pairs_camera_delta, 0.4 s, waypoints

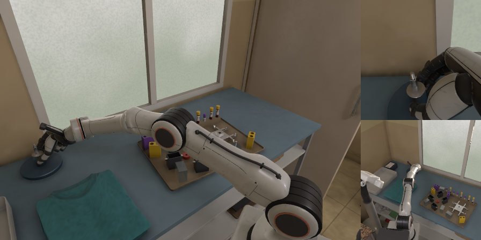R -595 156 987, -61 77 15, -43 -50 75, 33, tips 21 39 176, 34 94 178, 8 93 178, -14 58 81, -31 59 73. Base. Camera 709, 1 -85 -52

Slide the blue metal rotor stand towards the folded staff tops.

position x=+0 y=-10 z=-7 rotation rx=-0.1 ry=-0.1 rz=+0.1 grip=-15 thumb thumb_x=+3 thumb_y=+30 thumb_z=-10 index index_x=-2 index_y=-14 index_z=-4 middle middle_x=+0 middle_y=-17 middle_z=-6 ring ring_x=+0 ring_y=+2 ring_z=-2 little little_x=+0 little_y=+0 little_z=-1 | base forward=+0 left=+0 turn_left=+0.0
